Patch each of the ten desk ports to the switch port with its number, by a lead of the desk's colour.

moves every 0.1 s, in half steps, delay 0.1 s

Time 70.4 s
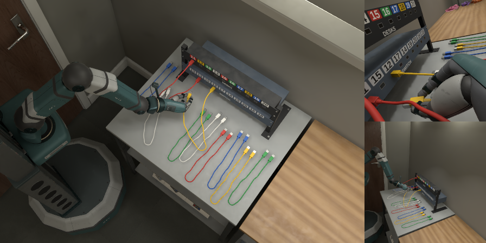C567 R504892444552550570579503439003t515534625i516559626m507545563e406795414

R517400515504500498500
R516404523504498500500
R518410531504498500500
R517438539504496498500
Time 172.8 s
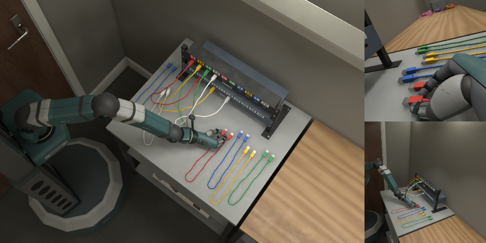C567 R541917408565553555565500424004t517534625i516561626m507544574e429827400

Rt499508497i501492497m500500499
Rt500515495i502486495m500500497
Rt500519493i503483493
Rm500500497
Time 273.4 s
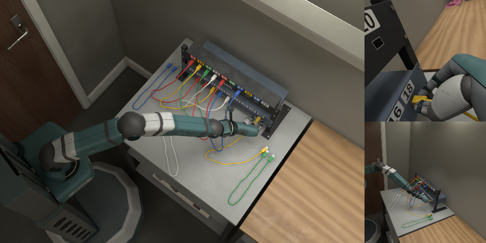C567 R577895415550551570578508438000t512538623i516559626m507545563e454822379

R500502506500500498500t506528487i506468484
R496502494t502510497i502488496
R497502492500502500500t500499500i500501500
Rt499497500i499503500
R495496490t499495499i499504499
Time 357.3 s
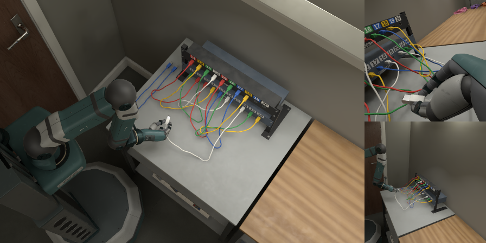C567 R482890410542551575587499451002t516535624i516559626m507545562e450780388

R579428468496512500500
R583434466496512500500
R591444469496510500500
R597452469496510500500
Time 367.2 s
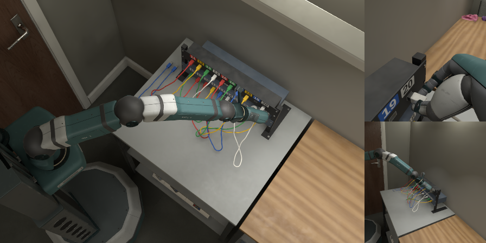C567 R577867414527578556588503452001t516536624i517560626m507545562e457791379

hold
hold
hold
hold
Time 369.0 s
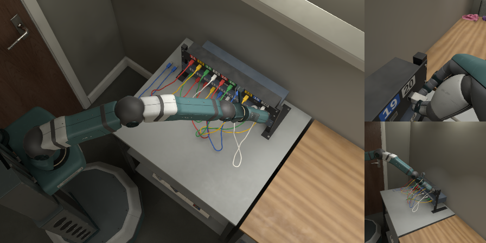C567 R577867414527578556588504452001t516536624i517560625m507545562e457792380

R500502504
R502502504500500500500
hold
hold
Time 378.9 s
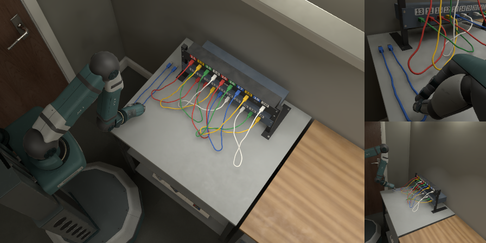C567 R445911442495577563600500508000t514538625i517549625m506544573e434787419

hold
hold
Rt501504499
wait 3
R500508502i500502500
R502516504t501503499
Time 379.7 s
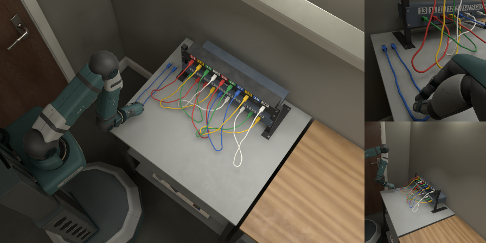C567 R444911442494577563600500509000t514538625i517549625m506544573e434788419

R504522504
R504520504i500502500
R504516502t501504499m500500499
R502510502
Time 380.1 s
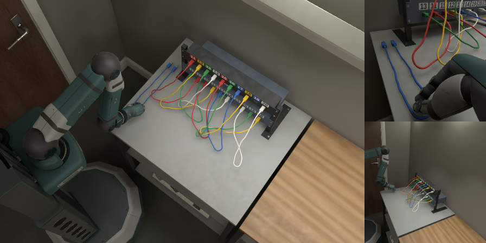C567 R444915443494577564600500509000t514538624i518549625m506544573e435791420

R502506502
Rt501505498i500500499
Rt501507497i501498498m500500499
R500502500t501509497i501496498m500500497
Rt501508498i501498499
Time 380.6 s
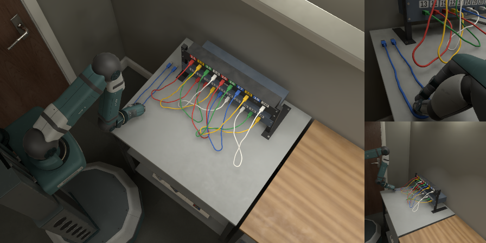C567 R445916444494577564600500509000t514538624i518548625m506544571e435793421

Rt500504499i500502500m500500497
Rt500503498i500503500m500500498
Ri500503500m500500499
R501502492i500502500m500500501
R500502480500504500500i500502500m500500501
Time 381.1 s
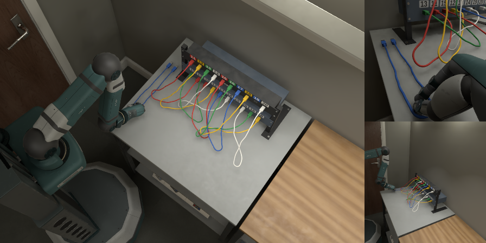C567 R445916444494577564600500509000t514538623i519549625m506544568e435793421

R501502462500508500500i500502500
R500500448500510500500t500505498i500501499
R501500434500514500500t500510497i501493496m500500499
R502500426500518500500t501512497i501491495m500500497
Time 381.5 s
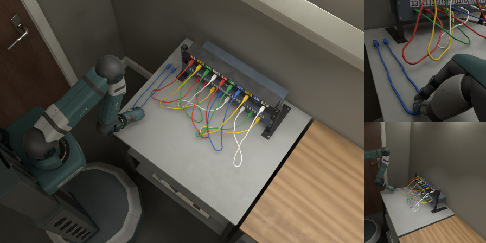C567 R445916435498577564600500503000t514538623i519548625m506544568e440795417

R502502420500520500500i501491496
R506502418500522500500t502513497i500492496m500500497
R512502419500524500500m500501497
R520502421500526500500
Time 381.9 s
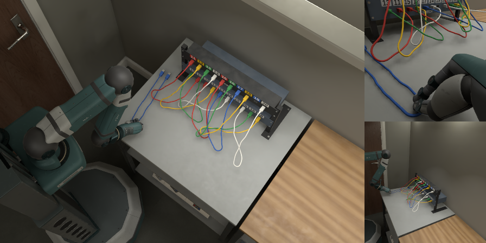C567 R446916419507577564599500488000t515540624i521547625m506544565e448800407

R526502422498526500500i498489495
R534500424498528500500t501511497
R540500427500528500500
R542502429500528500500i502487495
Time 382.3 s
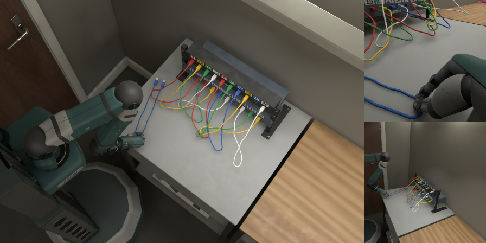C567 R451916405518577561596500472000t515540624i518549625m506545563e454802397

R542502429498526500500t502513496i502487495
R546502429498526500500t502512496
R549502432500526500500
R553504436500524500500
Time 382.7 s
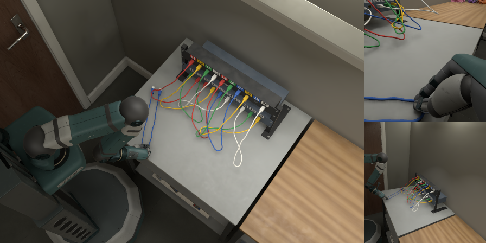C567 R459916391529577557589501454000t514540625i517549625m506545563e459800382

R557504440498520500500
R561502440498520498500
R563502441498518498500
R563502441498518500500
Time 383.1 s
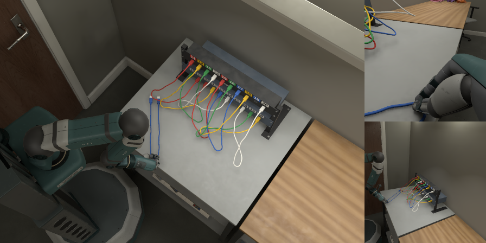C567 R471916379537577552581501441000t515539625i517548625m506545563e460796369

R556504446498514500500
R548504456500512500500
R537502467500508500500
R526502474498506500500
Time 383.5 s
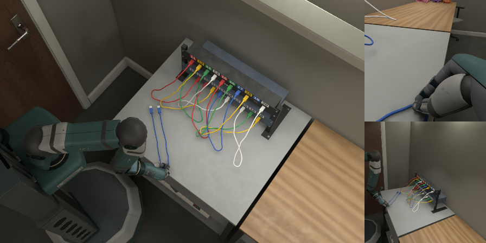C567 R482916369543577547574500433000t515539625i517548625m506545563e459793360

R517498485
R504488498500500500500
R497472510500498500500
R493454515500496500500
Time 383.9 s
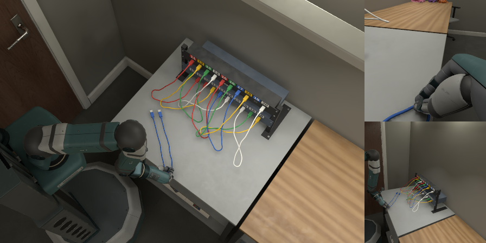C567 R485915366543577546573500431000t513539625i517548625m506545563e458789359

R493456513500496500500
R495476508
Rt502502500i499503501m500499502
Ri500504501m500499506
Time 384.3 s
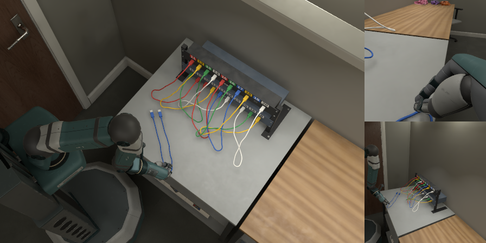C567 R484908368542577547574500433000t513539625i517548625m506545563e455782360

Rt502502499i500502500m500499507
Rt502504498i501499499m500500506
Rt502502499i500501500m500500504
Rt502503499i500501500m500500503
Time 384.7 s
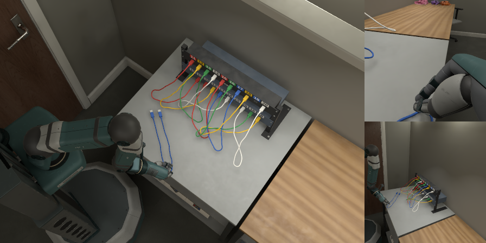C567 R484908368542577547574501433000t513539625i517549625m506544570e455782360

Rt502504499
hold
hold
hold
hold
Rt501503499
hold
hold
Rm500500499
hold
hold
hold
Ri500502500
hold
hold
Ri500502500
hold
hold
hold
Rm500500499
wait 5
Ri500503500
hold
hold
Rt501503499
hold
hold
Ri500502500
Rt501503499
hold
Ri500502500m500500499
Ri500502500
Ri500502500
Ri500502500
Ri500502500m500500499
Ri500502500
Ri500502500
Ri500502500
Ri500502500
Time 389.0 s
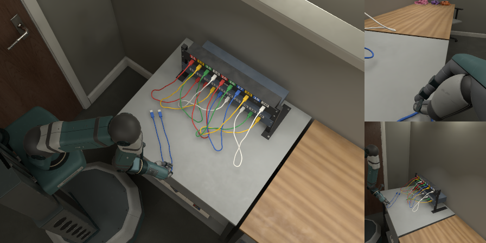C567 R484908368542577547574501433000t513538624i519549625m506544569e455783360

hold
hold
hold
hold
hold
hold
hold
hold
hold
hold
Ri500503500
Ri500503500
Ri500503500
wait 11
Ri500503500
Ri500503500
Ri500503500
Rt501503499i500503500
Ri500503500
Ri500502500
Ri500502500
Ri500502500
Ri500502500m500500499
hold
hold
hold
hold
hold
hold
hold
hold
hold
hold
Rt501503498i500503500
Ri500503500
Ri501502500
R495500516500496498500t501502499i501504500m500500501
R487500537504492494500t501498500i500508501m500500503
R477502564507488492500t500494501i499512502m500500505
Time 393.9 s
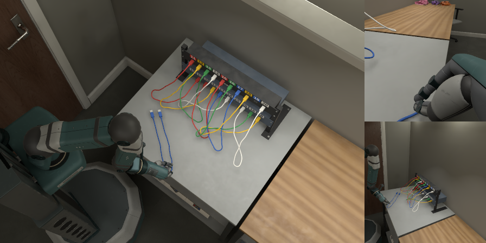C567 R483908370542577548575500434000t513538623i520549625m506544569e456784363

R471502584511482491500i499513501
R466502598513480491500i499509500
R466502602513478489500t501500500i499504499m500500501
R466502604515476491500i498500499
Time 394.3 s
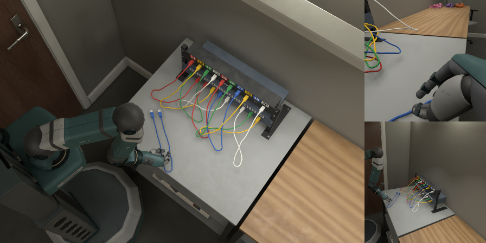C567 R477908388540570559583499444004t513533624i518560626m506544574e457790378

R468502602515476491500t501502500
R468502604517476491500
R468504602517476493500i499499500
R475506590514480495500t500501500
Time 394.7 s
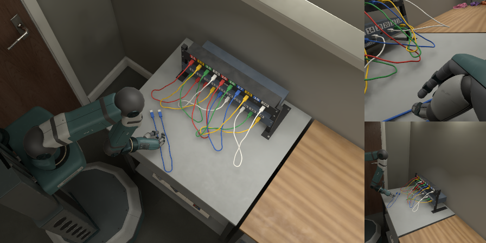C567 R471908407535562570590499457002t514534624i517559625m506543574e455795391

R482508573512484497500
R490510553510488499500
R495510540506492498500
R498506524504496498500t501501500
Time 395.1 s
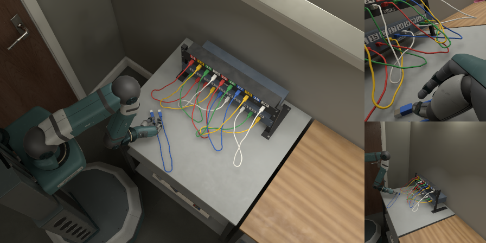C567 R467909423528554579595500467001t515535624i516559626m506543574e451800403

hold
R500500502
hold
Rt500496501i500504500
Rt500490501i499510500
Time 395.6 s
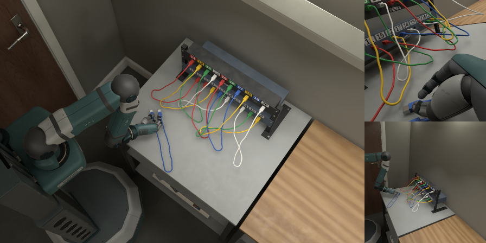C567 R467910426526553581595500469000t515536624i516559626m506543574e450802405

hold
R508504501t500494500
R520512504
R524520504500502502500
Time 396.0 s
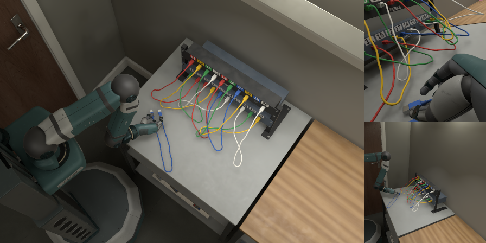C567 R468910426526553581595500469014t515527625i515568626m506544574e450802405

R524524502500502502500
R516522501
R506520500
R500514502
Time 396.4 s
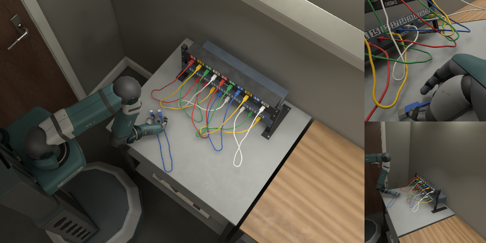C567 R472915427527553580595500468015t515526624i515568626m506544574e451805405

R498508506500498500500
R497502512500496500500
R497500516
R499502512500496500500
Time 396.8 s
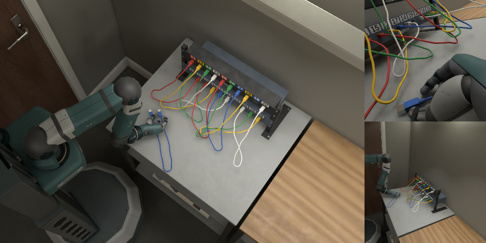C567 R472917428526553581595500469015t516526624i515568626m506543574e451807406

R499506508
Rt499499500
R500506502
hold
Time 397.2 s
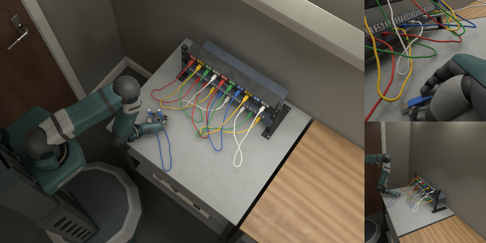C567 R472917430525553581596500470014t516527624i515568626m506543574e450807407

Rt498498500
hold
Rt497498500i499500500
R500506504
R500506506
R498506506t497498500
Ri499499500
hold
